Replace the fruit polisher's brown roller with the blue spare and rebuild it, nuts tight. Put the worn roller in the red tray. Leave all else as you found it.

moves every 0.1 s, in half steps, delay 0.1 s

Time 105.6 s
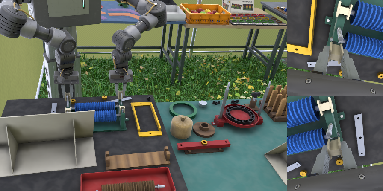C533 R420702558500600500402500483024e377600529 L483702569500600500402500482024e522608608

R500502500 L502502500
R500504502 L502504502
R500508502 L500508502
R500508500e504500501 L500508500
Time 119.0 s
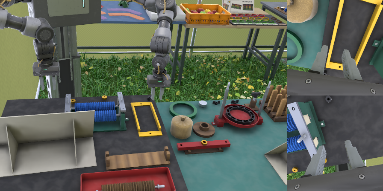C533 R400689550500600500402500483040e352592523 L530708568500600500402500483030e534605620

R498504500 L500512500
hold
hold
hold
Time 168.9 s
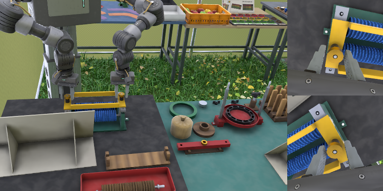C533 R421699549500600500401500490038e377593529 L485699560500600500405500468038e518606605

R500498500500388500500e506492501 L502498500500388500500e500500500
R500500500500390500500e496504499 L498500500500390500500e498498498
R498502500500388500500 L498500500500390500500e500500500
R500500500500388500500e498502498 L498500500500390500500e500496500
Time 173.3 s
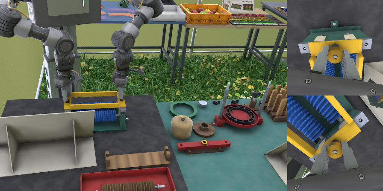C533 R421699548500600500456500410027e373600527 L485699560500600500477500403027e514594601

R498500500500614500500 L500500502498616500500e500492500
R498500500500614500500 L500500502500616500500e502494500
R498500500500616500500 L500500502500616500500e504502501
R498500500500616500500e498510500 L500500502498616500500
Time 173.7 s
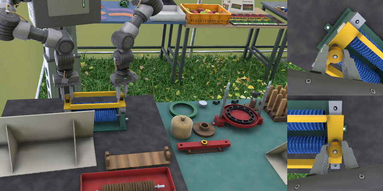C533 R421699549500600500402500479027e371604527 L485699560500600500409500459027e513592600

R498500500500618500500e500498500 L500500502498616500500e500500502
R498500500500616500500 L500500502500616500500e507506503
R498500500500610500500 L502500502500610500500
R498500500500590500500e500498500 L502500502500590500500
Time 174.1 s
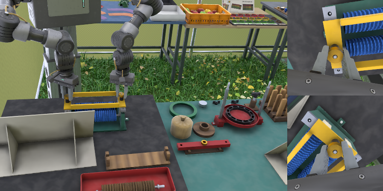C533 R421699549500600500418500557027e371606527 L485699560500600500408500538027e512591600

R498500500500568500500e504484499 L502500502500566500500e504502501
R498500500500556500500 L502500502500554500500
R498500500500554500500 L502498502500550500500e507502503
R498500500500552500500 L502498502500550500500
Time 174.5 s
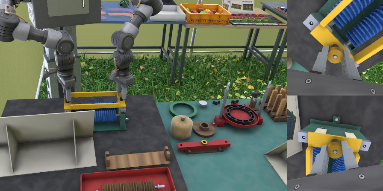C533 R421699548500600500454500589027e371605527 L485699560500600500435500576027e512591600

R498500500500552500500 L502498502500550500500e509506505
R498500500500554500500e500500500 L502498502500552500500
R498500500500552500500e504486499 L502498502500550500500
R500500502500494500500e500500500 L500500500500494500500
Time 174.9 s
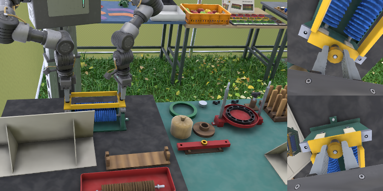C533 R421699548500600500483500599028e371605527 L485699560500600500460500592027e513592601

Re498510500 L498500500
hold
hold
hold
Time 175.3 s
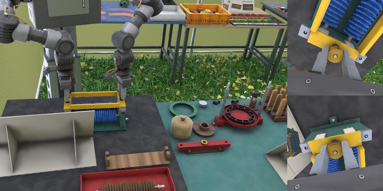C533 R421699548500600500481500598027e371605527 L485699560500600500458500591027e513592601

L498500500500520500500
L498500500500540500500
L498500500500554500500e502500500
R500500500 L500500500500484500500e504502501
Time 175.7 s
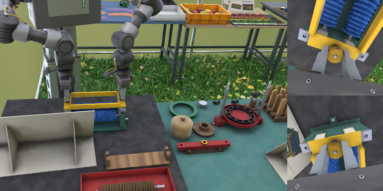C533 R421699548500600500481500598027e371605527 L485699560500600500472500596028e513592600

L502500502
hold
hold
hold
R500500500500500500519 L500500500500500500519
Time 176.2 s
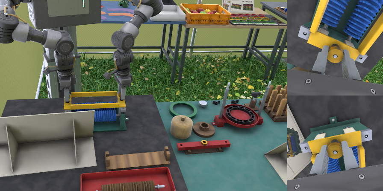C533 R421699548500600500480500598027e370605527 L485699560500600500461500592027e513592601

hold
hold
hold
hold
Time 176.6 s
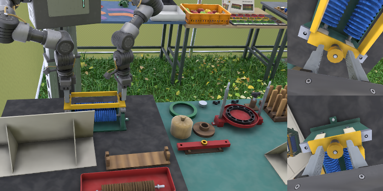C533 R421699548500600500480500598046e370605527 L486699560500600500461500592046e513592601

hold
R500486500e504480499 L500486500
R500462500e504452497 L500462500
R498434502500496500500e503430495 L501432504500498500500
R495412507500490500500e498412498 L501410510500492500500e508466511
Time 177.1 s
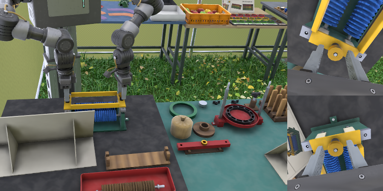C533 R421694548500600500480500598046e371597527 L485695560500600500461500592046e514587602

R488412516500470500500e494406503 L504410526500470500500e527436531
R476430528500440500500e490424503 L509428549500442500500e536444541
R465454535500420502534e484450500 L514452571500420500534
R463472538500412500500e488470502 L515474577500408500500
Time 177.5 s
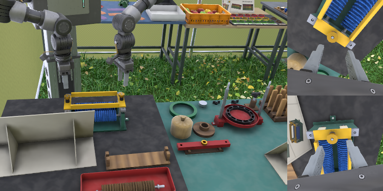C533 R419680551500600500460501591046e370584527 L486679565500600500443500582046e519578607

R465486537500412500500 L515486577500406500500
R465492537500410502500 L515490577502406500500
R465494535500416502500 L512492571502414502500
R470494531502428500500 L511492559500430500500
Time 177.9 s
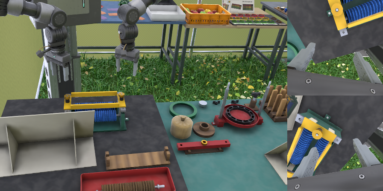C533 R410675560500600499410500543080e368579527 L490675582500600500403500523080e532578619

R479496521502450500500 L506494540500454500500
L503498518502478500500
R498500502500494500500
hold
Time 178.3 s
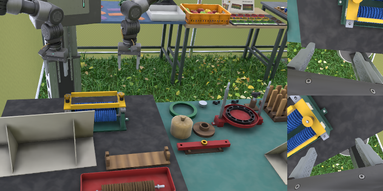C533 R407675564500600500401500515080e367579527 L491674589500600500400500495080e534578623

R500500500 L500500498500500500500
hold
hold
hold
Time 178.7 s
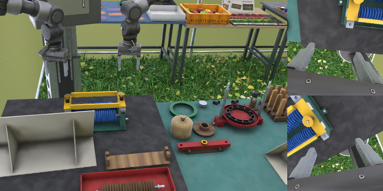C533 R407675564500600500401500515080e367579527 L492674589500600500400500495080e534578622

hold
L500500500
hold
hold
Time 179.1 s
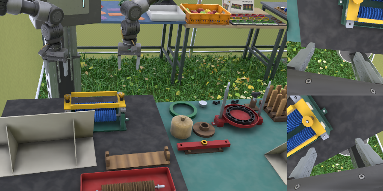C533 R407675564500600500401500515080e367579527 L491674589500600500400500495080e534578622

hold
hold
hold
hold
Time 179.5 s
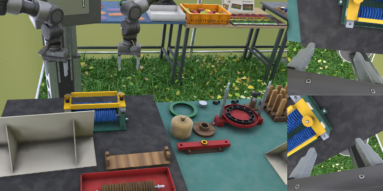C533 R407675564500600500401500515080e367579527 L491674589500600500400500495080e534578622

hold
R500500500
hold
hold
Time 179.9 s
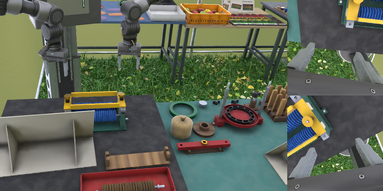C533 R407675564500600500401500515080e367579527 L491674589500600500400500495080e534578622

done
